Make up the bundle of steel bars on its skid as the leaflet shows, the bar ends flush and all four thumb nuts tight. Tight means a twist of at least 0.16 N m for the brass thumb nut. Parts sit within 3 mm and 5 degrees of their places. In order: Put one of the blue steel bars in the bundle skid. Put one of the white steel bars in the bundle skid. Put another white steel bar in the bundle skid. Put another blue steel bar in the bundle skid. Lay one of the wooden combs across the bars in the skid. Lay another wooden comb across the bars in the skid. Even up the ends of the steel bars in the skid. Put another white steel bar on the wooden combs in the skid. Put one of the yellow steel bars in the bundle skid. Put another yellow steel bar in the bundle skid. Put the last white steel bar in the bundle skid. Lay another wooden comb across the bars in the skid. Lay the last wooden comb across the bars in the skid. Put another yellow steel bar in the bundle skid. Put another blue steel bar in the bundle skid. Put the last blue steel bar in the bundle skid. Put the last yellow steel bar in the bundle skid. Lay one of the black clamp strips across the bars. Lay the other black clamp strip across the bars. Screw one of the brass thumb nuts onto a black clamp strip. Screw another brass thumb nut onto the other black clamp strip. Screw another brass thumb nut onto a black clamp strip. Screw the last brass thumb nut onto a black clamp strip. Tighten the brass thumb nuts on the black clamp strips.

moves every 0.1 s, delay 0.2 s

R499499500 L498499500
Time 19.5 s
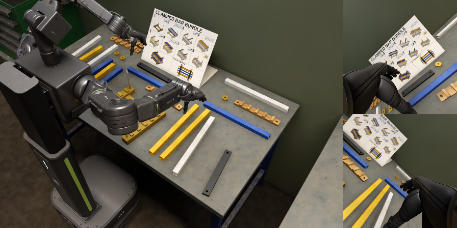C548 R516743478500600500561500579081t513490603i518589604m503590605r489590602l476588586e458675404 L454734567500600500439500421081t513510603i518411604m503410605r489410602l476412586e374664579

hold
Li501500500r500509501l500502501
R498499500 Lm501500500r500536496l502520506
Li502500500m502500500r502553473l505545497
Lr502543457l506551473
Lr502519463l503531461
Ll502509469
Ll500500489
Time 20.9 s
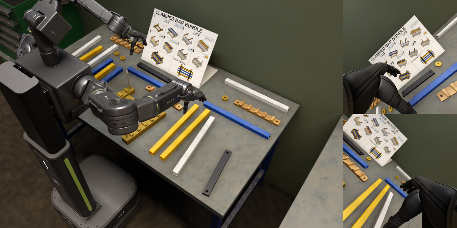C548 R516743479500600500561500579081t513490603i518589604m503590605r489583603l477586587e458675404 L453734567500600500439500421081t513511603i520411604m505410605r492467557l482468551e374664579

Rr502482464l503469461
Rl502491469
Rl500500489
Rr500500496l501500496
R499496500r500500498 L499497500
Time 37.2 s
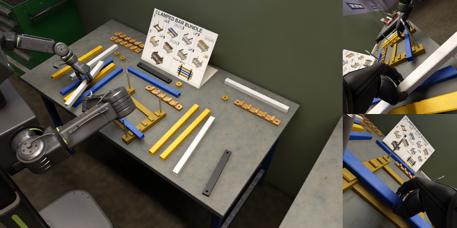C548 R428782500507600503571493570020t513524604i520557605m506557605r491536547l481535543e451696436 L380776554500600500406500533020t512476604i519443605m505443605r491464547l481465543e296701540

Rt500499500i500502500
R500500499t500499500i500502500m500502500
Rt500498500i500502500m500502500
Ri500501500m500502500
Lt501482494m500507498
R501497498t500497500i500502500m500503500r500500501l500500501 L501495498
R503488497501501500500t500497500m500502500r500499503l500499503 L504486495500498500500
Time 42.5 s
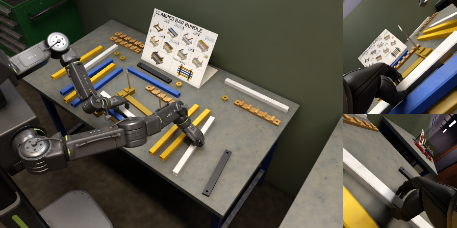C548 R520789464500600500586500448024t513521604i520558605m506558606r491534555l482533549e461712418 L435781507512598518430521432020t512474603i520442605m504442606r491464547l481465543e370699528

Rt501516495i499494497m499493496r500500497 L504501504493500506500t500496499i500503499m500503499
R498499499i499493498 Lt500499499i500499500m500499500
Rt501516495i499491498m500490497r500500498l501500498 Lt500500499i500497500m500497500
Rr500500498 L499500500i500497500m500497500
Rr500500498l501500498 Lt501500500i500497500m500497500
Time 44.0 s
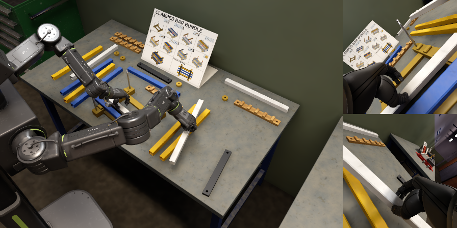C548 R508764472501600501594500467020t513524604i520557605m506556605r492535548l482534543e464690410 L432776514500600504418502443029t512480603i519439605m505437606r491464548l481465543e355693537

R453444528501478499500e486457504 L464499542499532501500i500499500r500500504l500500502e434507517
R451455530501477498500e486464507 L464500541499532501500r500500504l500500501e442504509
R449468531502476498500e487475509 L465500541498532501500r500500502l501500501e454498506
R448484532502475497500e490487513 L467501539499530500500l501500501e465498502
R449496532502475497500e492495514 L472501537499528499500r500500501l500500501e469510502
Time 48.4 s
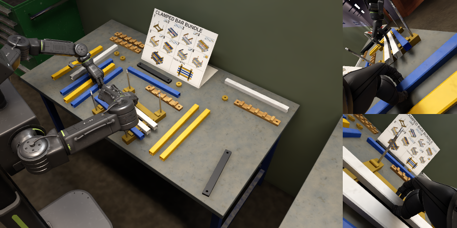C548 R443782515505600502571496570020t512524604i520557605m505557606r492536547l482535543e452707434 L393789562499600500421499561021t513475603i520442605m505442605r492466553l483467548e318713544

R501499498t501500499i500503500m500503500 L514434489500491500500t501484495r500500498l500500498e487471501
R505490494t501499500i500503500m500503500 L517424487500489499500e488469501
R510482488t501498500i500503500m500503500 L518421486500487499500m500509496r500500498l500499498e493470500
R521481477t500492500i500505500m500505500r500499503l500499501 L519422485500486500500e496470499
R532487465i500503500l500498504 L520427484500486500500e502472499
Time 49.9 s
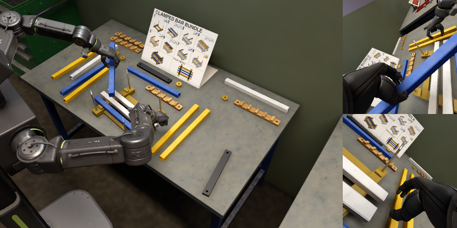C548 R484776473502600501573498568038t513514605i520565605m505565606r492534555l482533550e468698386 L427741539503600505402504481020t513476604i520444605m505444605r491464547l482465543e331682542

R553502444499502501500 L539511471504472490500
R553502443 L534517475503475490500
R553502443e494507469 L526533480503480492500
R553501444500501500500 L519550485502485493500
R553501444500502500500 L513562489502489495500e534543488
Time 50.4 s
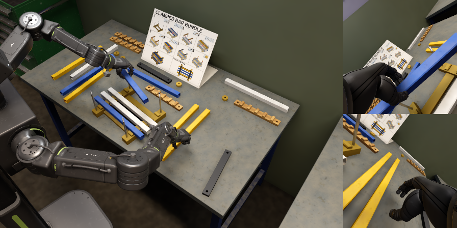C548 R506778451500600500575500567038t513514605i520565605m505565606r492534556l482533550e466699371 L443745527511599512417516446020t513476604i520444605m505444605r491464547l482465543e351683537

R552501445 L509565492501492496500e529544488
R550501447e499501498 L505557494501494497500t500483495i500507498e522538488
R546500451500501499500e500513501 L503543495501496497500e515531490
R537499461e500518502 L500526497e509520493
R526499471e501518504
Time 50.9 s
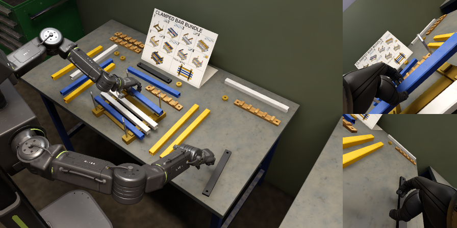C548 R531779424499600500576500565038t513514605i520565605m505565606r492534556l482533550e464702363 L451771522517597517430524433020t513477604i520444605m505444605r491464547l482465543e367702531

R514499483
hold
hold
hold
hold
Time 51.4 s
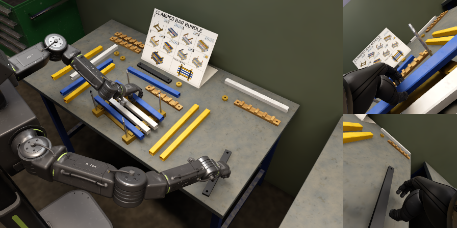C548 R541779414500600500576500565038t513514605i520565605m505565606r492534556l482533550e464707363 L451776522518597518431525432020t512477604i520444605m505444605r491464547l482465543e367704531

hold
L498498500
R497498501 L498498501
R496498502 L497498501
hold
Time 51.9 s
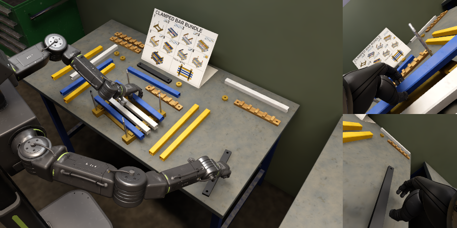C548 R541779414500600500576500565038t513514605i520565605m505565606r492534556l482533550e464707363 L451776522517597518431525432020t512477604i520444605m505444605r491464547l482465543e367704531

hold
hold
L498504499503500497500
L497509498505499495500
L497511497
L497509498503500497500
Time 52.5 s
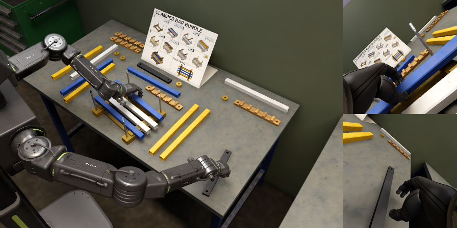C548 R540779414500600500576500565038t513514605i520565605m505565606r492534556l482533550e464707363 L451777522519596520432527432020t512477604i520444605m505444605r491464547l482465543e367706530

L496504498
R498498500 L495501497500500500500
L495500497497500502500
L496501498494500505500
L499501500489500511500e503492499
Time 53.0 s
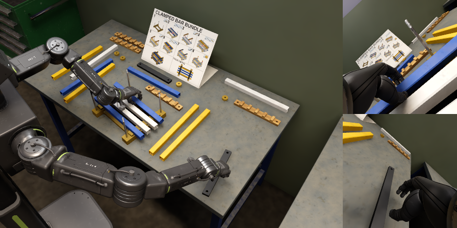C548 R540779414500600500576500565038t513514605i520565605m505565606r492534556l482533550e464706363 L450780521522595523433531433020t512475604i521443605m505443605r491464547l482465543e367708530

L501502503486500515500t502486495i498510498m499512496
L503502505486500514500
L505502505489500510500t501490497i499508498m500509497
L503501503t500496499i500502499m500503499
L501500502497500502500t500499500i501498500m500498500
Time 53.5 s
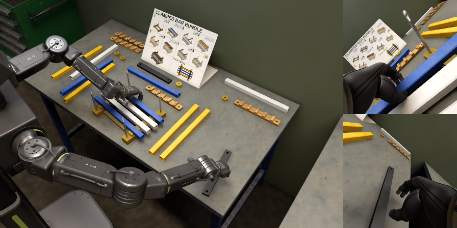C548 R540779414500600500576500565038t513514605i520565605m505565606r492534556l482533550e464707363 L450782522505600507430508429020t512475604i520443605m505443605r491464547l482465543e369706530

L500500501t500499500i501497500m500497500
Lt501500500i500497500m500497500
Li500497500m500497500
Li500499500m500499500
Li500501500
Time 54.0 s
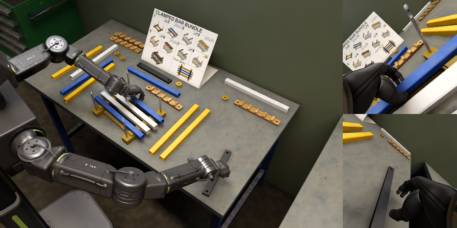C548 R540779414500600500576500565038t513514605i520565605m505565606r492534556l482533550e464707363 L451782523502600502430503429025t512478604i521440605m505440605r491464547l482465543e369706529

Lt500499499m500501500
hold
L498498500t500501499i500498500m500498500
L498487501t500507500i500495500m500496500r500500503l500501503e499491501
L496474504t501509500r500501503e496481504
L491458513500501500500t500506501r500500504l500502505
L485449522r500501504l500500503
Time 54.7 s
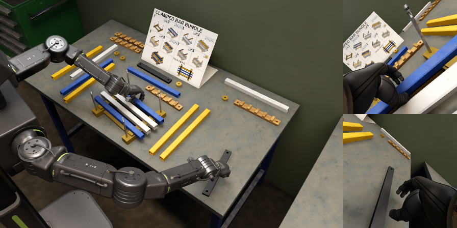C548 R540779414500600500576500565038t513514605i520565605m505565606r492534556l482533550e464707363 L451780523502600503430503429033t512482604i521437605m505437605r491465549l482466544e368703530

L480442531i499500500r500500503
L477440536499501500500l501500501e464467516
L475442539499502501500r500500502e462469514
L474447540l500500501e461474512
L472461542l500500501e462485511
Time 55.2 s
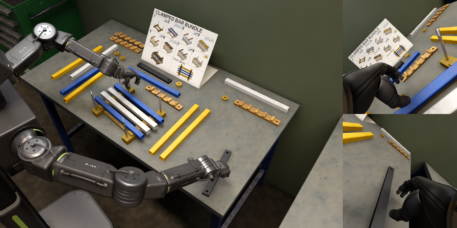C548 R540779414500600500576500565038t513514605i520565605m505565606r492534556l482533550e464706363 L444757534502600502429503430038t512487605i520436605m505436605r491465553l482466548e354689537

L470477546500501501500r500501501e465494510
L468499550500502501500e466505510
L466516554e469511509
L465529555499502500500
L465535554
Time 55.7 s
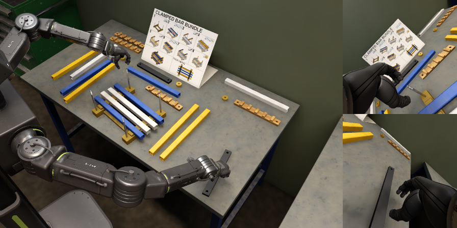C548 R540779414500600500576500565038t513514605i520565605m505565606r492534556l482533550e464707363 L432746554501600502427502432038t512486605i520436605m505436605r491466555l482467549e338687542

L465538553500501500500
L465539554500501500500
L466539554500502500500e491520502
L466539553
L468536550501501500500
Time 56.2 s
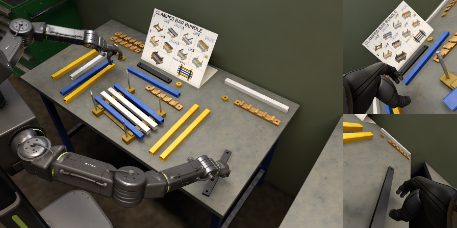C548 R540779414500600500576500565038t513514605i520565605m505565606r492534556l482533550e464707363 L419760575501600500425501434038t512486605i520436605m505436605r491466555l482467549e330695544

L470533546501501500500
L476527537
L482520527500501500500
L490511515
hold
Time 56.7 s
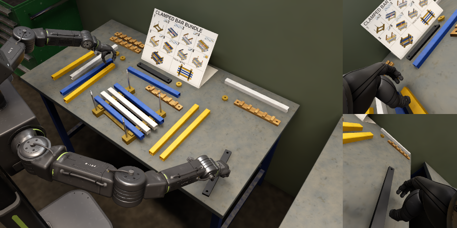C548 R540779415500600500576500565038t513514605i520565605m505565606r492534556l482533550e464707363 L405777598500600500424500436038t512486605i520436605m505436605r491466555l482467549e329706544

hold
L499499499501500500500
hold
hold
hold
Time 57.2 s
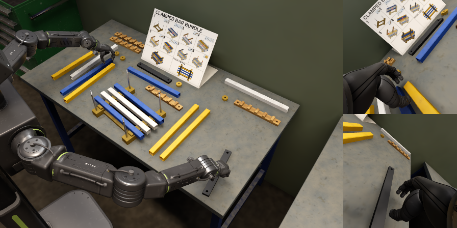C548 R540779414500600500576500565038t513514605i520565605m505565606r492534556l482533550e464707363 L404779601500600500423500436038t512486605i520436605m505436605r491466555l482467549e330708544

B504500501
B511499504
B519498507
B526498510
B533498512
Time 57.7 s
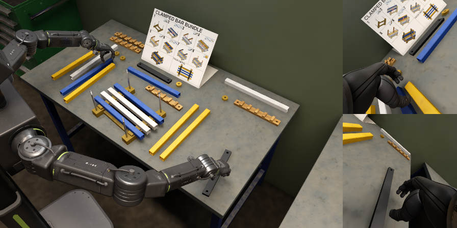C548 R542778417500600500576499565038t513514605i520565605m505565606r492534556l482533550e468707367 L404778603500600500424500435038t512486605i520436605m505436605r491466555l482467549e332708546

B539497514
B544497516
B549497517
B552496518
B554496520
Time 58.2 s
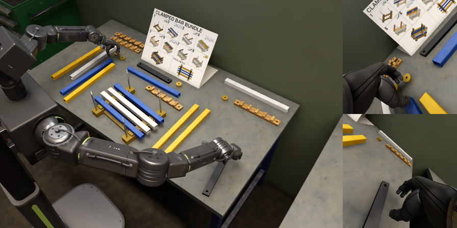C548 R558779440500600500572500569038t513514605i520565605m505565606r492534556l482533550e488707387 L411778618500600500427500431038t512486605i520436605m505436605r491466555l482467549e343708559

B555497520
B555497520
B554496519
B552496519
B548497517
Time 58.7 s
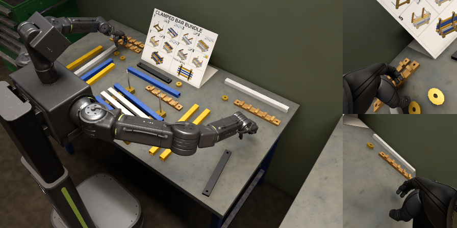C548 R579779474500600500567500574038t513514605i520565605m505565606r492534556l482533550e513707416 L420779641500600500432500426038t512486605i520436605m505436605r491466555l482467549e355708576

B543497516
B538497514
B532498512
B525499509
B517499506
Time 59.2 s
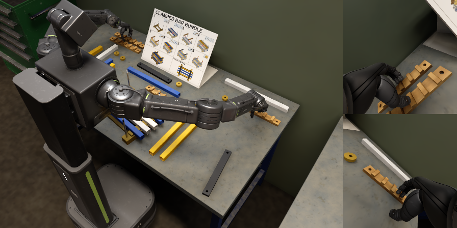C548 R595779502500600500562500578038t513514605i520565605m505565606r492534556l482533550e531706439 L425779659500600500437500422038t512486605i520436605m505436605r491466555l482467549e364708590

B509499503
hold
hold
hold
hold
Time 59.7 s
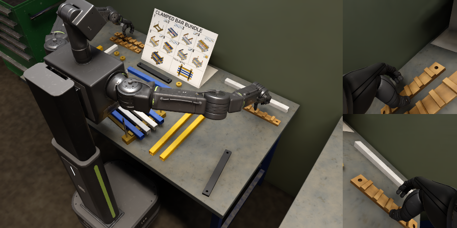C548 R598779510500600500561500579038t513514605i520565605m505565606r492534556l482533550e534706443 L426778664500600500438500421038t512486605i520436605m505436605r491466555l482467549e365707593

hold
hold
hold
hold
R500500502 L498503505
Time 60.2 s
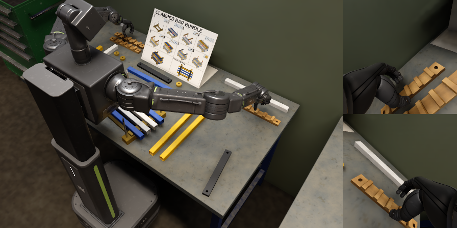C548 R598779510500600500561500579038t513514605i520565605m505565606r492534556l482533550e534707444 L426779664500600500438500421038t512486605i520436605m505436605r491466555l482467549e366708593

R502502505 L497506511
R502510505 L498506511500499500500
R501519503 L498503506
R499526500
R498527499
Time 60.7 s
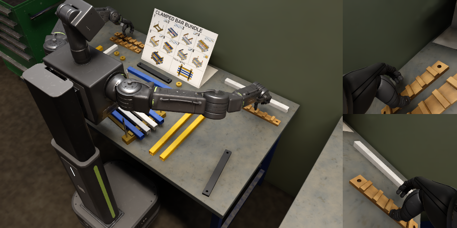C548 R599781511500600500561500579038t513514605i520565605m505565606r492534556l482533550e534709447 L426780668500600500439500421038t512486605i520436605m505436605r491466555l482467549e369711593

R498522499
R499515500t500504500i500497500m500497500
R499508500t500506500i500492500m500491500
Rt500506500i500490500m500489500
Rt500505500i500495500m500494500
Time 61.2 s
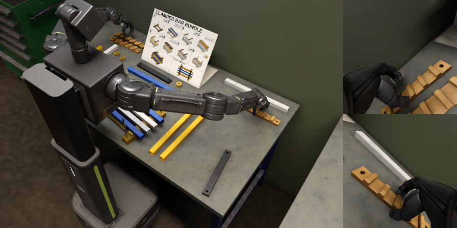C548 R599791512500600500561500579034t513516605i520563605m505563606r492534556l482533550e534715450 L426780668500600500439500421038t512486605i520436605m505436605r491466555l482467549e369711593

R499500499t500504499i500499500m500498499
R499500499t501513497i499497499m500496498r500500498l500500499
R497498499t502520494i499492497m500492496l500500498
R489491498499496500500t502521493i499491497m500490496r500500497l501500498
R479482496500490500500i499490497m500489496l501500498
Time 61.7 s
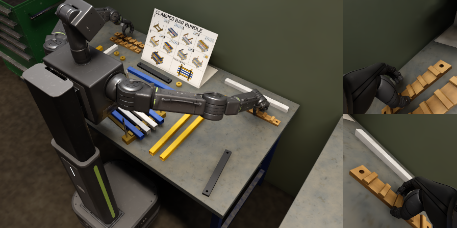C548 R599792511500600500561500579026t513519605i520558605m505558606r492534555l482533549e533715451 L426780668500600500439500421038t512486605i520436605m505436605r491466555l482467549e369711593

R463474492500483500500t502520494r500500498l501500498
R449470489500477500500r500500498l500500498
R438468487500472500500r500500498l500500498
R434468487500469501500
R432468487500468501500r500500498l500501498
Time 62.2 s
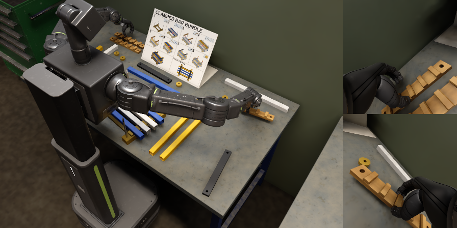C548 R583782508501600499539500592025t513520604i520558605m505558605r492533551l483533546e532707434 L426780668500600500439500421038t512486605i520436605m505436605r491466555l482467549e369711593

R432468487500468502500
R432467487500468502500
R432467487500468502500r500501499l500501499
R433468487500468501500
R433468487500468501500
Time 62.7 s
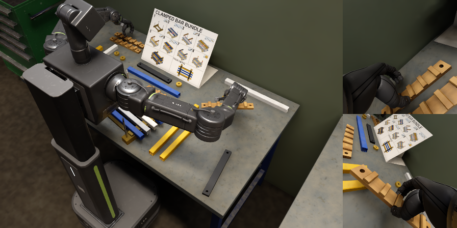C548 R554768503501600500493501600025t513520604i520558605m505558605r492534549l482534543e526703416 L426780668500600500439500421038t512486605i520436605m505436605r491466555l482467549e369711593

R433468487500469501500r499501499l500501500
R433468487500469502500
R436470487500470502500
R441472488500472502500
R452477490499477501500
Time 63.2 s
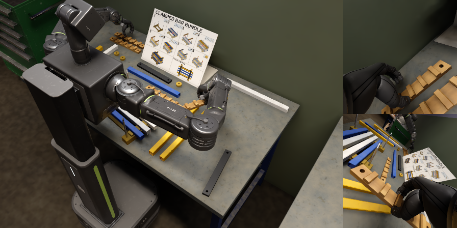C548 R525755498501600500449500586025t513520604i520558605m505558605r491535548l482535543e521702408 L426780668500600500439500421038t512486605i520436605m505436605r491466555l482467549e369711593

R464483493499483501500
R479490495499490501500
R490495497500495501500
hold
hold
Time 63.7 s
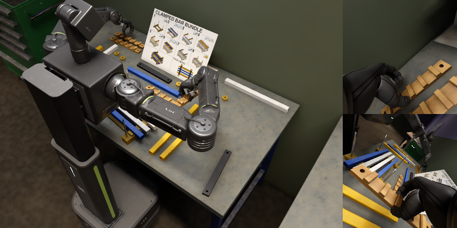C548 R511748495501600500430501572025t513520604i520558605m505558605r491535548l482535543e520701407 L426781668500600500439500421038t512486605i520436605m505436605r491466555l482467549e369711593

hold
hold
hold
R500500499 L500499498
hold
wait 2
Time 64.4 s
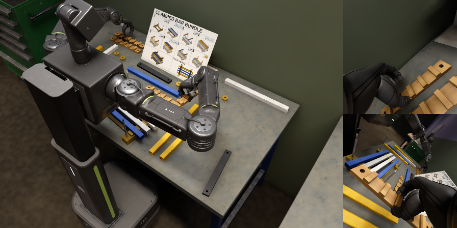C548 R511748495500600500430500571025t513520604i520558605m505558605r491535548l482535543e520701407 L426780667500600500439500421038t512486605i520436605m505436605r491466555l482467549e369711593

L501500501
L502502502
L502510502
L501517500
L500523499
L499524499
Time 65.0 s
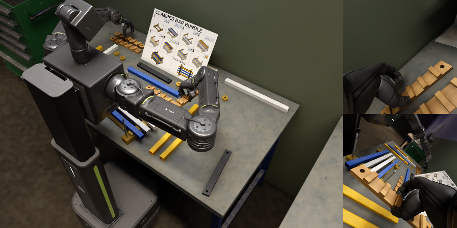C548 R511749495500600500430500571025t513520604i520558605m505558605r491535548l482535543e520701407 L427782668500600500439500421038t512486605i520436605m505436605r491466555l482467549e372713593

L499520499
L499514499t500497500i500502500m500503500
L499508498t500491500i500508500m500508500
L498503497t500496500i500504500m500503500
Lt501494499m500502499r500500499
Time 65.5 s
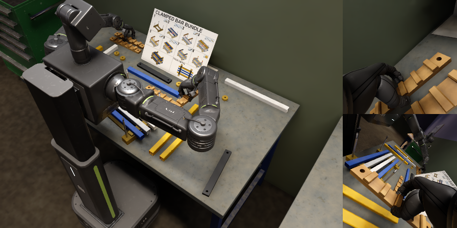C548 R511749495500600500430500571025t513520604i520558605m505558605r491535548l482535543e520701407 L427791668500600500439500421035t512485605i520437605m505437605r491466555l482467549e376719592

L498500497t501489497i500503499m500504498r500500498l501500498
Lt502483495i499507498m500508497r500500497
L500497498500501500500t501485496
L501487495500502500500t501484496i499510498m500510497r500500498l500500498
L502475491500504500500r500500498
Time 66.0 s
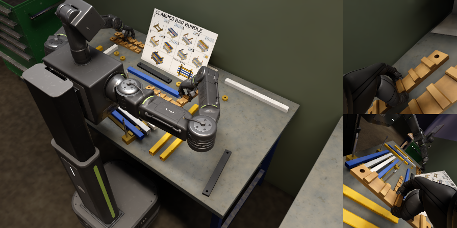C548 R511749495500600500430500571025t513520604i520558605m505558605r491535548l482535543e520701407 L426792668500600500439500421026t513478604i520440605m505440605r491466553l482467548e375719592

L504460481500508500500r500500498l500500498e472469503
L506451470499512500500t501483495r500500498l501499498e466462501
L508447461499515500500
L509450456499517500500i499508498r500499498l500499498
L512461451499520500500
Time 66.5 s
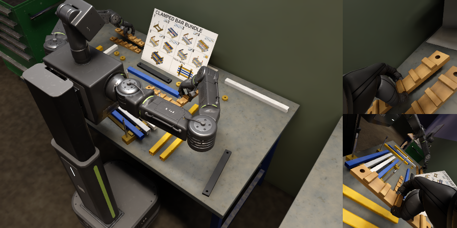C548 R511749495500600500430500571025t513520604i520558605m505558605r491535548l482535543e520701407 L428778661500600501431500428025t512479604i520442605m506442604r492467550l482466545e363706593

L513475446499522499500
L516488439499525499500r500499499
L517497433499527500500
L518501429499529500500e489500497
L518503428499529500500e494500498
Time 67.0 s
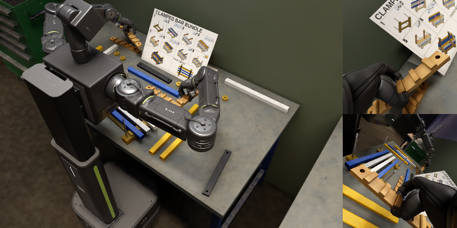C548 R511749495500600500430500571025t513520604i520558605m505558605r491535548l482535543e520701407 L434766638500600501412501453025t512479604i520442605m506442605r492465548l482465543e351701590

L517503431499528500500t502482495r500499499e499500500
L516503438499526500500e503501501
L512503450499521500500
L509502462499516500500
L505501477
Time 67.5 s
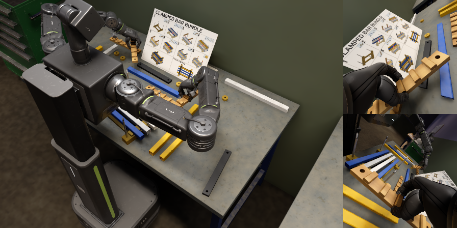C548 R511749495500600500430500571025t513520604i520558605m505558605r491535548l482535543e520701407 L441767609500600501400500492025t512479604i520442605m506442605r492464547l482465543e350701590

hold
hold
hold
hold
B497502500
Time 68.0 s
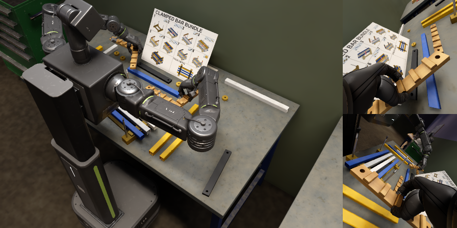C548 R511749495500600500430500571025t513520604i520558605m505558605r491535548l482535543e520701407 L443768602500600500400500503025t512479604i520442605m506442605r492464547l482465543e351702590

B488508500
B475515501
B463522501
B455528501
R496498499 B451531501
